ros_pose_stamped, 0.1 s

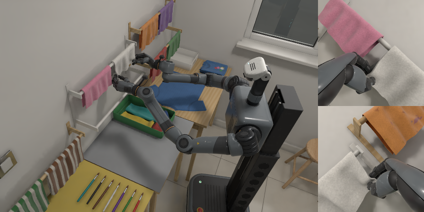R 723 -336 408, 90 42 -11, 43 -90 9, 0, tips 18 47 120, 25 60 125, 6 57 124, -13 54 121. L 781 -164 403, 51 -86 -9, -86 -50 -9, 0, tips 18 -44 120, 25 -60 124, 6 -60 124, -13 -55 121. Base. Camera 465 1039 1346, 4 -73 -68, -99 -12 7
right_pose: {position: {x: 0.7227, y: -0.3365, z: 0.4084}, orientation: {x: -0.719, y: -0.193, z: -0.658, w: 0.115}}
right_gripper: {position: 0.0000}
right_thumb: {thumb_x: 0.0182, thumb_y: 0.0474, thumb_z: 0.1196}
right_index: {index_x: 0.0247, index_y: 0.0601, index_z: 0.1248}
right_middle: {middle_x: 0.0056, middle_y: 0.0573, middle_z: 0.1237}
right_ring: {ring_x: -0.0132, ring_y: 0.0539, ring_z: 0.1212}
left_pose: {position: {x: 0.7808, y: -0.1641, z: 0.4029}, orientation: {x: 0.626, y: -0.394, z: 0.599, w: 0.306}}
left_gripper: {position: 0.0000}
left_thumb: {thumb_x: 0.0185, thumb_y: -0.0445, thumb_z: 0.1199}
left_index: {index_x: 0.0247, index_y: -0.0598, index_z: 0.1239}
left_middle: {middle_x: 0.0056, middle_y: -0.0598, middle_z: 0.1242}
left_ring: {ring_x: -0.0133, ring_y: -0.0550, ring_z: 0.1212}
base: {forward: 0.0000, left: 0.0000, turn_left: 0.000}

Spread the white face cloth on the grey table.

right_pose: {position: {x: 0.7100, y: -0.3334, z: 0.4131}, orientation: {x: -0.744, y: -0.180, z: -0.629, w: 0.132}}
right_thumb: {thumb_x: 0.0212, thumb_y: 0.0671, thumb_z: 0.1093}
right_index: {index_x: 0.0227, index_y: 0.0401, index_z: 0.1165}
right_middle: {middle_x: 0.0056, middle_y: 0.0501, middle_z: 0.1203}
right_ring: {ring_x: -0.0132, ring_y: 0.0529, ring_z: 0.1212}
left_pose: {position: {x: 0.7636, y: -0.1591, z: 0.4126}, orientation: {x: 0.654, y: -0.389, z: 0.567, w: 0.314}}
left_thumb: {thumb_x: 0.0205, thumb_y: -0.0640, thumb_z: 0.1094}
left_index: {index_x: 0.0237, index_y: -0.0432, index_z: 0.1173}
left_middle: {middle_x: 0.0056, middle_y: -0.0507, middle_z: 0.1199}
left_ring: {ring_x: -0.0134, ring_y: -0.0549, ring_z: 0.1212}
base: {forward: 0.0000, left: 0.0001, turn_left: 0.000}
